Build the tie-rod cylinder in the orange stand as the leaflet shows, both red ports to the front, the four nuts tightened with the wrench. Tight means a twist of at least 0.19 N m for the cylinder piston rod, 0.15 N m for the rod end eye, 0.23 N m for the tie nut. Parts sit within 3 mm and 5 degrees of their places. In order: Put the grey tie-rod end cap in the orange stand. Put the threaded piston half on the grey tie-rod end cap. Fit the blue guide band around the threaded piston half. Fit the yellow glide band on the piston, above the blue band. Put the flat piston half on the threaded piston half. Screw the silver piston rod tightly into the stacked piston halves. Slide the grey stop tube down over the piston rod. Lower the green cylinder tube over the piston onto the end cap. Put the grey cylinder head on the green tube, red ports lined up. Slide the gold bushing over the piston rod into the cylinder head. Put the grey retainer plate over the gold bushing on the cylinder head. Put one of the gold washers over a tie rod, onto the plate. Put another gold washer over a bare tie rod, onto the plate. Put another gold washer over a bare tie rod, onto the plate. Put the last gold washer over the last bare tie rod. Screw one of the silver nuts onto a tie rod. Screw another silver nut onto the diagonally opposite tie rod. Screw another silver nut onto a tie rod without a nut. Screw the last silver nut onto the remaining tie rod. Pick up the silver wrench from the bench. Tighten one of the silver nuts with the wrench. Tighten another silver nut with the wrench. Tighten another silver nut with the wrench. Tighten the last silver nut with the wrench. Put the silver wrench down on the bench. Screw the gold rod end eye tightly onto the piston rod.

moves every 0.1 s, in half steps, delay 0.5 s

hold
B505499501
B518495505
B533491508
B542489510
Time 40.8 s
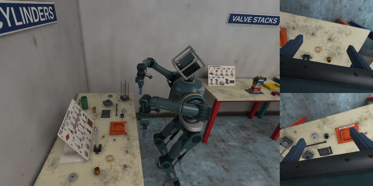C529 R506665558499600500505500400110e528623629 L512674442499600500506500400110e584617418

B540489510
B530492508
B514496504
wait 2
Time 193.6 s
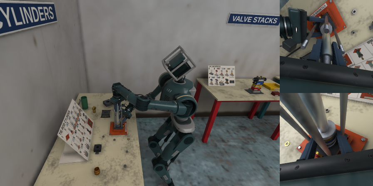C529 R461730524445551434423501564048e537718618 L461694522499600500425499434025e509638463

L501504502502618499500
L502504504502618499500
L502504504504618498500e498508501
R498508496502498499500 L502504504501618497500
L502504504502618499500
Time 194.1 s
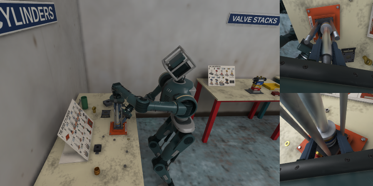C529 R461731524446552434423500564048e537718618 L461694522499600500411499545025e509641463

L503506503504608498500e500508496
L503506503503568497500
L502506504
hold
hold
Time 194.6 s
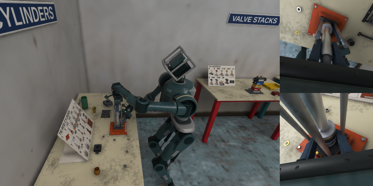C529 R461731524446552434423501564048e537718618 L461694522499600500500500600025e508643464

L502504504502502499510
L502506504502502499506
L499504498501492497500
L499502498501452497500
L499502498502408499500
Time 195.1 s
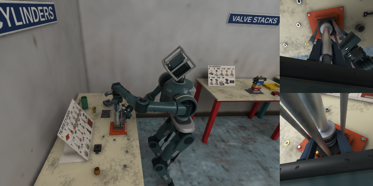C529 R461731524446552434423501564048e537718618 L461694522500600500529500596025e508643464

R499506498 L499502498502388499500e503492492
L499500498499386498500
L497498499499386498500
L499500498500384500500e500490500
L499502498500384500500
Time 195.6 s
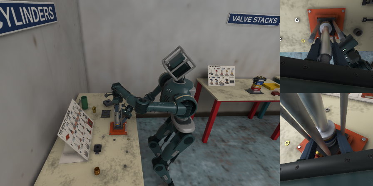C529 R461731524446552434423501563048e537718618 L461694523500600501505499600031e508643464

L499500498499386498500
L499500498499386498500e501492502
L500500500499386498500
L502502499500386500500e501488502
L500502500500384500500
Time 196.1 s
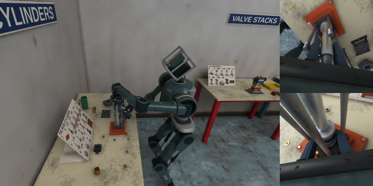C529 R461731524446552434423501563048e537718618 L461695522499600502409499541031e509641463

L499500498499384498500
L501500497499386498500e502488504
L500500500500386500500
L500500500500386500500
L500500500502386499500e502486504
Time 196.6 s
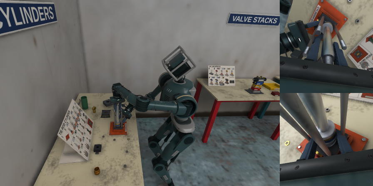C529 R461731524446552434423501563048e537718618 L461695523499600501422499438031e509638463

L500500500500384500500
L498500501499384498500
L498502501501386497500e502490506
L500502500500386500500
L500500500500386500500
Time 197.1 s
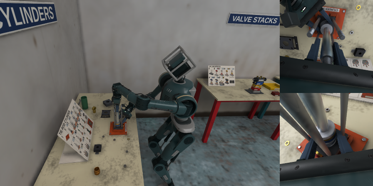C529 R461731524446552434423501563048e537718618 L461695522499600500519500402031e509635464

L498500501500386500500e502486506
L498500501499392498500
L500500500499434498500
L499500498500478500500
hold
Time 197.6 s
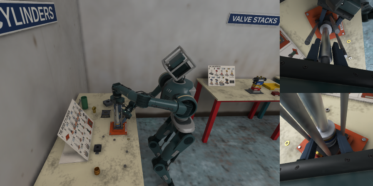C529 R461731524446552434423501563048e537718618 L461695523500600500592500461031e510633465

hold
L500500500500500500469
hold
hold
L503502501
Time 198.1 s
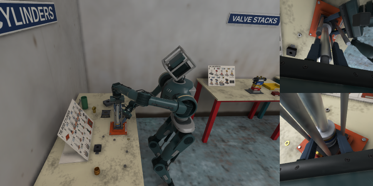C529 R461731524446552434423501563048e537718618 L461694523500600500597500522031e510631466

L503502501501510497500
L503502501501550497500
L503502501501592497500e497508499
L503502501499612498500
L503502501500616500500
L503502501502616499500e499514492
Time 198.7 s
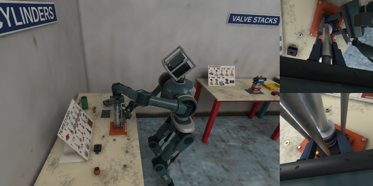C529 R461731524446552434423501563048e537718618 L461694522499600500598501522025e510631466

L503502501502616499500
L501502502502616499500
L500502500501616497500e500512494
L500502500502616499500
L501502502502614499500
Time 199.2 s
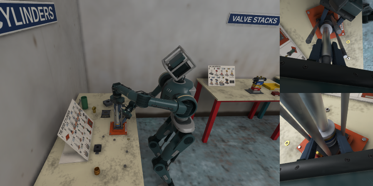C529 R461731524446552434423500563047e537718618 L461694522499600499578500438025e510634465

L499502503502614499500e498510496
L499504503502616499500
L499504503504616498500
L499504503504616498500e498512496
L498504505504616498500
